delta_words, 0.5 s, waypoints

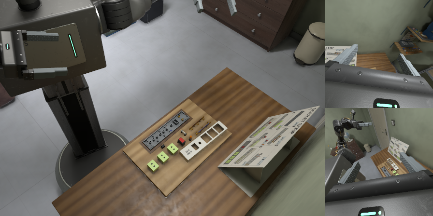R -246 466 493, 88 29 37, 36 8 -93, 110. L 188 484 729, 17 29 -94, -95 -22 -24, 110. Camera 1157, 3 81 58, 100 -3 0

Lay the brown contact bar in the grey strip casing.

R up 1 L right 1 down 30 near 2 tipaway 2 ccw 2 tipleft 5 close 40
